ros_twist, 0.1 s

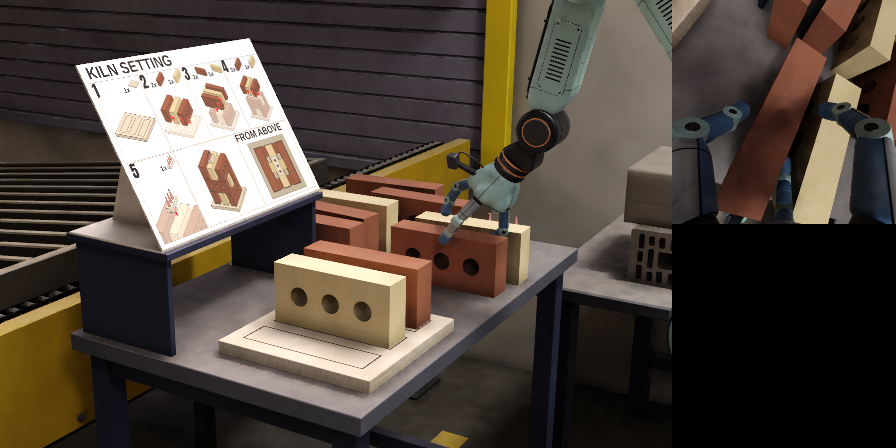R 443 12 103, 59 5 -81, 7 -100 0, 86, tips 0 -51 147, 44 26 147, -44 26 147. Base. Camera -408 1524 633, 57 -77 -29, -80 -60 0

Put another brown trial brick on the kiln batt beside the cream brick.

twist: {linear: {x: 0.018, y: -0.002, z: -0.068}, angular: {x: 0.00, y: 0.00, z: 0.00}}
gripper: {position: 0.086}
thumb: {thumb_x: 0.000, thumb_y: 0.000, thumb_z: 0.000}
index: {index_x: 0.000, index_y: 0.000, index_z: 0.000}
middle: {middle_x: 0.000, middle_y: 0.000, middle_z: 0.000}
cmd_vel: {linear: {x: 0.000, y: 0.000}, angular: {z: 0.00}}
